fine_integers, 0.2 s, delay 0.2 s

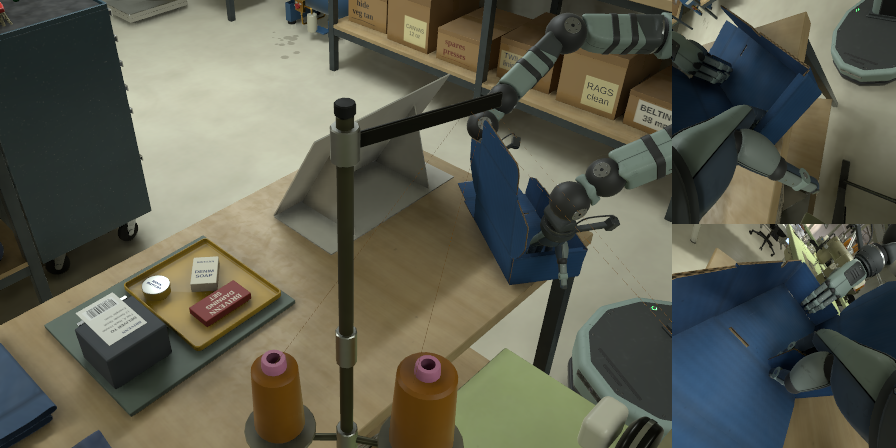R 587 -98 834, -2 5 -100, 12 99 5, 0, tips 14 35 103, 18 44 104, 3 44 104, -10 44 101. L 599 152 860, 4 39 -92, 11 91 39, 81, tips 13 9 104, 18 -90 104, 3 -90 105, -10 -89 102. Base. Camera 1305 1030 1808, -23 -76 -61, -96 30 -1
58658,-9826,83356,-1863,-31152,-792,0,1397,3462,10294,1844,4380,10432,305,4380,10386,-977,4375,10086,59891,15237,86045,1781,30521,6203,8060,1260,856,10380,1784,-8980,10397,344,-9009,10490,-1033,-8930,10173,0,0,0

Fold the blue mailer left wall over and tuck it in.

58318,-10235,81177,-1899,-30981,-509,0,1753,6288,8685,1579,2689,9557,368,3779,10088,-959,4196,10003,60255,16147,86013,1719,30530,6268,7171,1227,847,10441,1684,-8366,10593,343,-8198,10575,-1032,-8643,10269,13,15,2
